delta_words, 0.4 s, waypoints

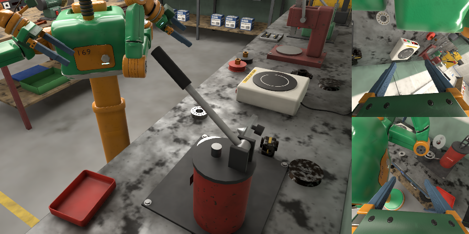R -344 309 803, 74 67 10, 15 -2 -99, 80. L 25 303 966, 66 64 40, -19 -36 91, 80. Camera 637, -2 56 83, 100 3 0

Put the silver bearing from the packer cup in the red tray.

R right 0 L right 36 down 16 near 45 tipaway 23 cw 13 tipright 1
